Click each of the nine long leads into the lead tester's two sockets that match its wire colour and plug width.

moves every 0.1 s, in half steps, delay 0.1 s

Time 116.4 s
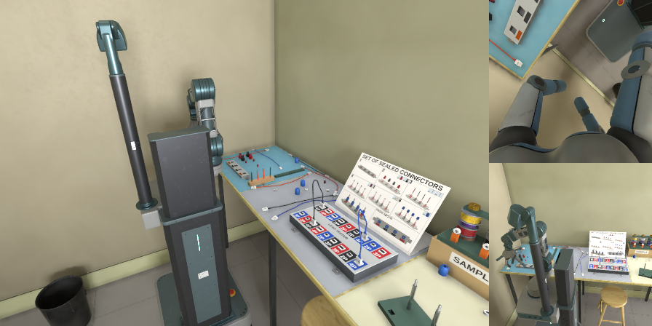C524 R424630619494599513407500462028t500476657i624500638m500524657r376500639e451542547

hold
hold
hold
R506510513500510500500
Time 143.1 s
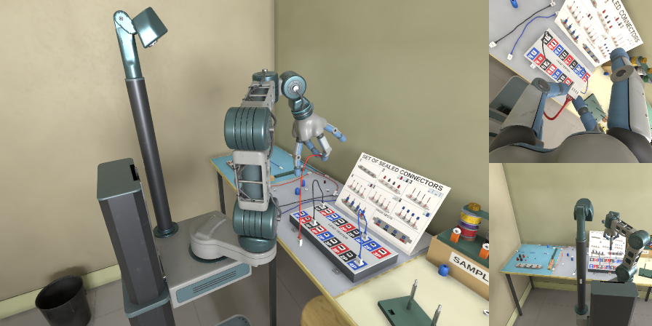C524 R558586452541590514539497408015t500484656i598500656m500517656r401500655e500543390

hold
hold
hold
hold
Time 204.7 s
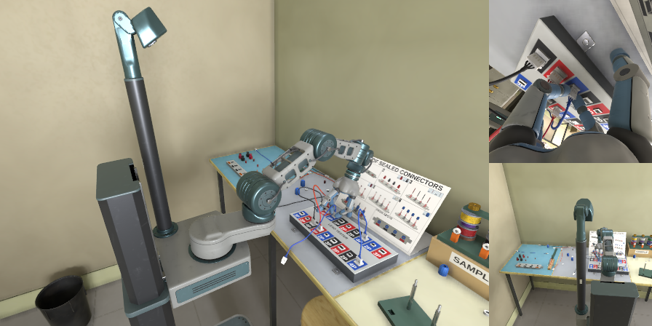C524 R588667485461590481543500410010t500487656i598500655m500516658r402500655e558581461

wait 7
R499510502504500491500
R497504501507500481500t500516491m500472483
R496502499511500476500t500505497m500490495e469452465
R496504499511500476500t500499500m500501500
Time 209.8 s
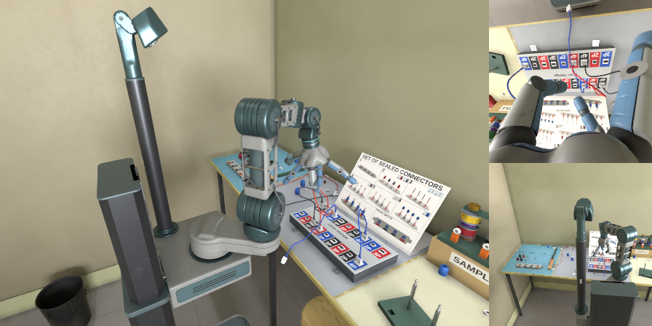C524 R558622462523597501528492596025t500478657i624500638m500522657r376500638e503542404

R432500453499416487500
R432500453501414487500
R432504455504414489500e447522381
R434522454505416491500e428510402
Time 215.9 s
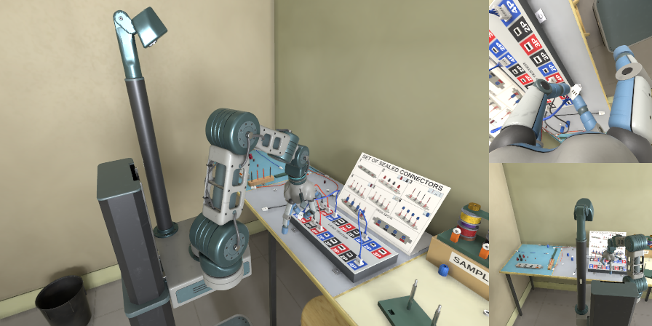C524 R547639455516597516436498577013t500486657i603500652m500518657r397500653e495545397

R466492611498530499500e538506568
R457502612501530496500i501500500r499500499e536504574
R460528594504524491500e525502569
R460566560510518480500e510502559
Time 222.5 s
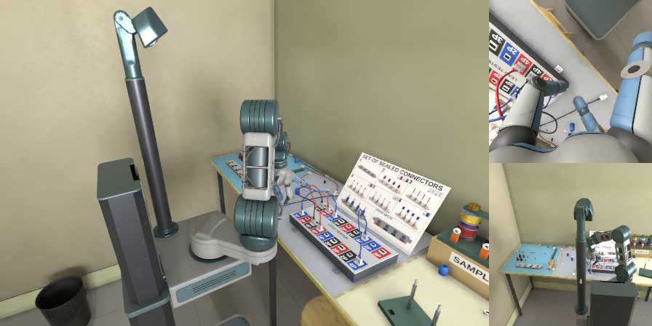C524 R527644480511599505460500592023t500479658i624500639m500521657r376500639e505543413

R457432479501500498500
R473440487e488498463
R487462495
hold
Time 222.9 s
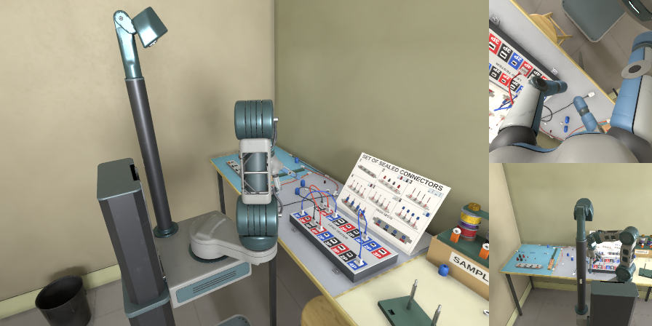C524 R519630476512599506460499592023t500479658i624500638m500521657r376500638e502542405

hold
hold
hold
R500488511t500499500m500501501
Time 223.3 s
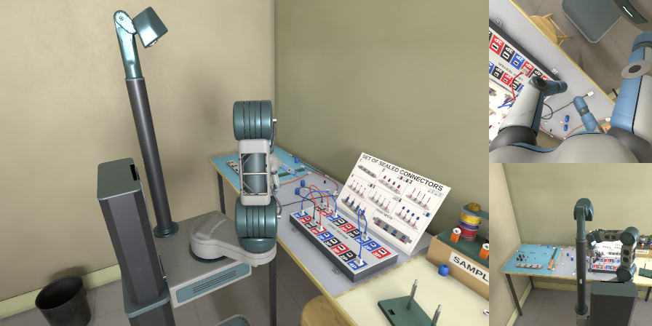C524 R519630476512599506460499592023t500479658i624500638m500521657r376500638e503542405

R499476525499502502500
R499478549497506503500
R498488572496508505500
R497502597497510507500
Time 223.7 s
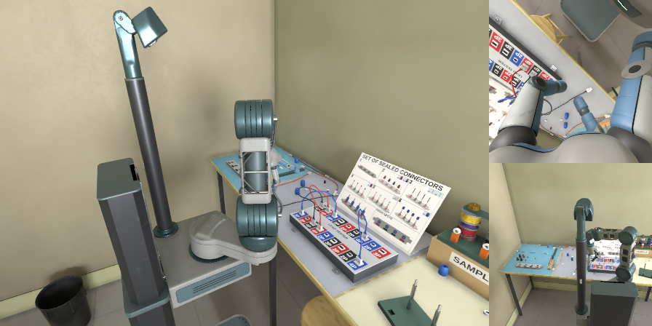C524 R519626483511599504463500593025t500478658i624500638m500522658r376500638e505543414

R495518609496510509500
R495552603497510507500
R496586588500508506500
R499608566502506505500
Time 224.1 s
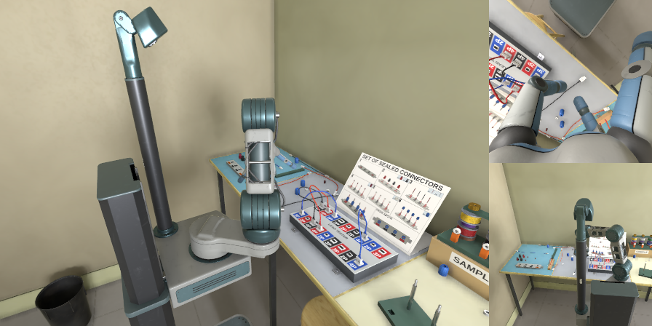C524 R518633504505600501469501595025t500478658i624500638m500522658r376500638e508548438

R499618549502504505500
R498614538500504504500e509546566
R498602533501504503500e507548560
R498584527e504540551
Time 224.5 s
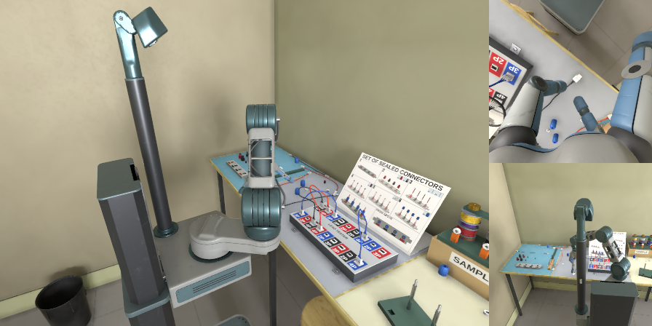C524 R518656515501600499473501596025t500478658i624500638m500522658r376500638e510558454

R499566521502502501500e504530540
R499546515501502503500e504526523
R500528506e504514512
R501512503e503506510
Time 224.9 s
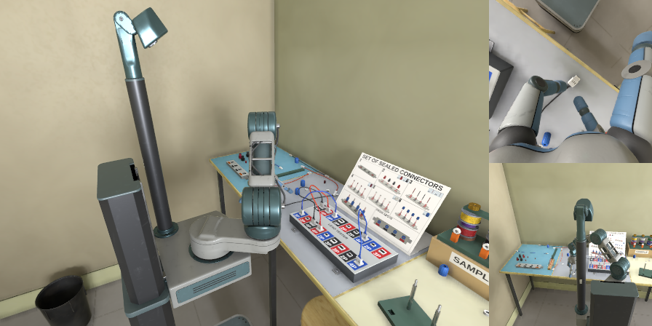C524 R517669519500600500474500597025t500478658i624500638m500522658r376500638e511563460

hold
R500500500
hold
hold
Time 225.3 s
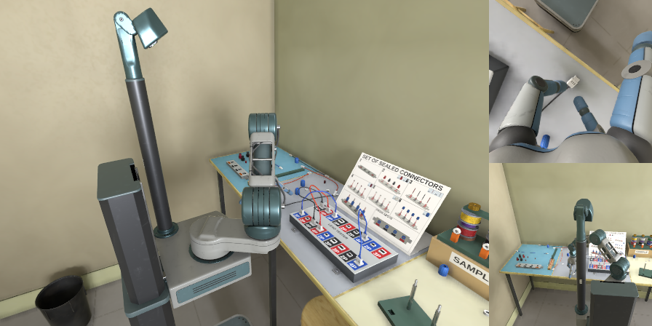C524 R517670519500600500474500597025t500478658i624500638m500522658r376500638e511563461

hold
R500508500
R500518500
R500526500
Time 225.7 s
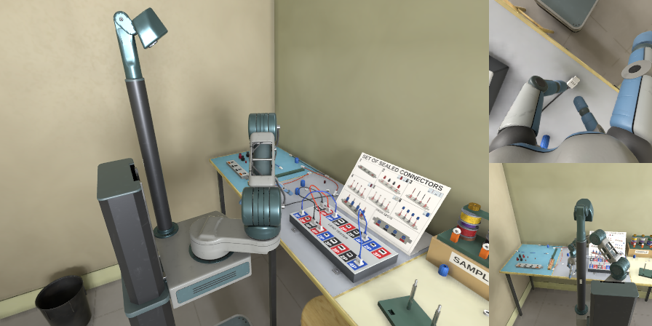C524 R517671519500600500474500597025t500478658i624500638m500522658r376500638e511564461

R501530498500498500500
R501530498
R500526500
R500518500
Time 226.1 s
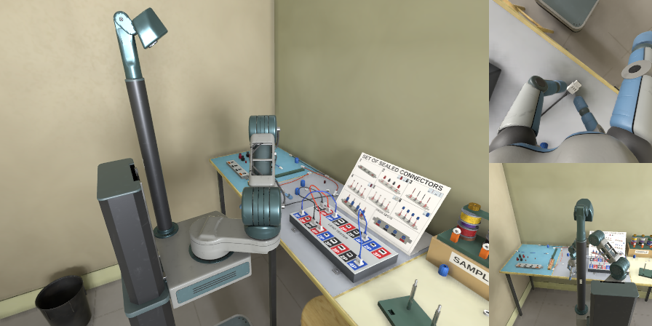C524 R517677519500600500473500596025t500478658i624500638m500522658r376500638e512567464

R500512500
hold
hold
Rt500505500m500495500
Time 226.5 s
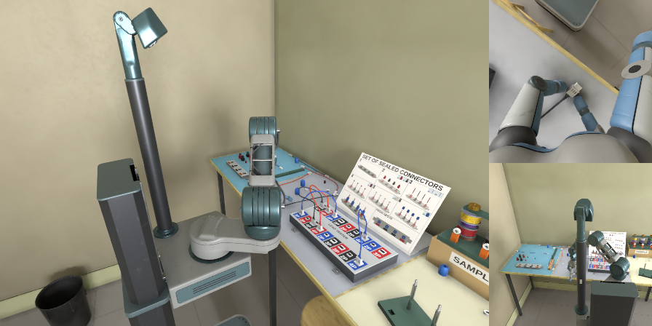C524 R517679519500600500473500596025t500478658i624500638m500521658r376500638e512567465

hold
Rt500505500m500494500
Rt500505500m500494500
Rt500505500m500495500
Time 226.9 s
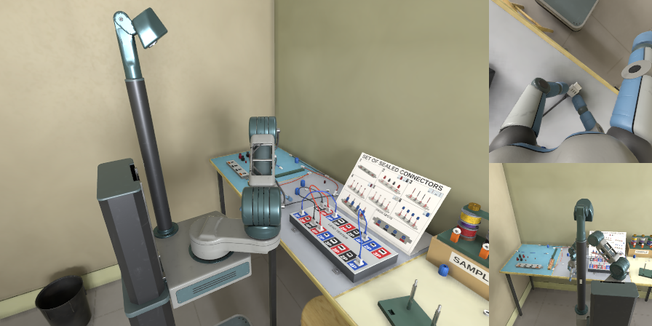C524 R517679519500600500473500596015t500483658i624500638m500517658r376500638e512567464

R501506498t500502499m500497498
Rt500504497i498500502m500492496r501500501
Rt500507495i493500506m500488493r505500504
Rt500508496m500487493r507500506
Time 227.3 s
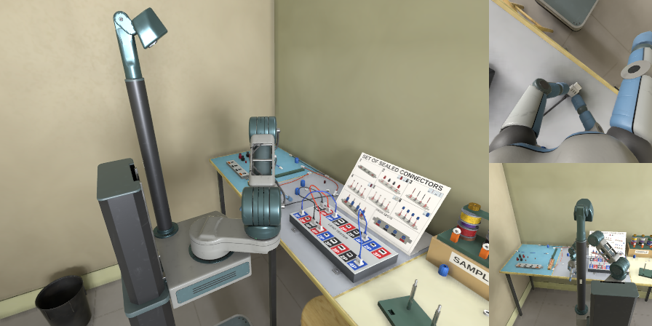C524 R517679520500600501473499596012t500484657i622500640m500515657r378500640e512567465

Ri493500505r507500506
Ri493500505m500488494r507500505
Ri493500505r507500505
Ri493500505r507500505
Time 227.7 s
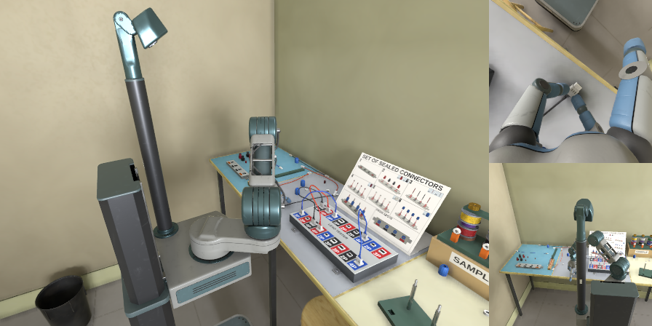C524 R517679520500600501473499596012t500485657i613500647m500515657r387500647e512567465

Ri493500505r507500505
R500500496i493500504r507500505
R496494494498498499500i493500504r506500504
R482490491500494500500i494500503r502500501
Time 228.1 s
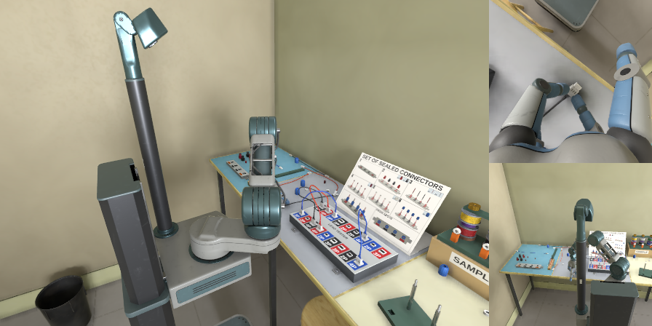C524 R517679519500600500473500596012t500484657i605500652m500515657r394500652e512567464

R463492484501490498500i494500503r499500499
R451496477501486498500i495500503r499500499
R445498475501484498500i496500502r502500501
R453498478501486498500
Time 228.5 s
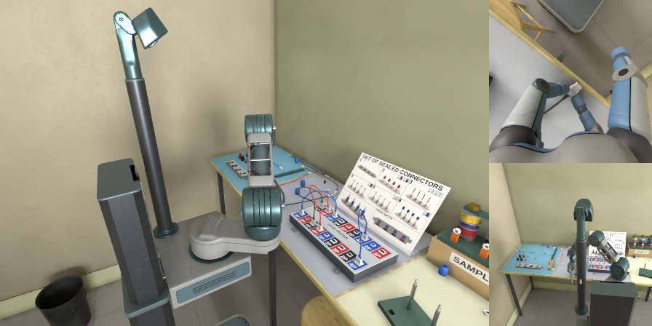C524 R508678515501600501464500593012t500484657i599500656m500515657r395500652e507564461

R464500482500490500500r504500502
R477504487499494497500
R484510492502498494500
R489512496504500491500r503500501
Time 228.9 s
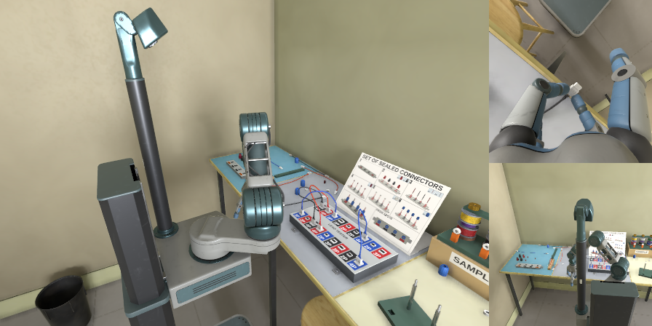C524 R502679512504600502459500591012t500484657i597500656m500515657r399500654e503562460

R493514497504500489500e478508496
R498512499504500491500r503500501
hold
hold
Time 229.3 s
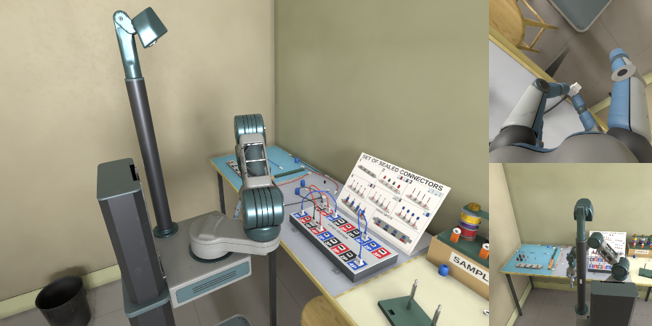C524 R501681512510599504459500591012t500484657i597500656m500515657r402500655e500564460

hold
Rt500505498m500491496
Rt500502499m500497499
Rt500499500m500501500
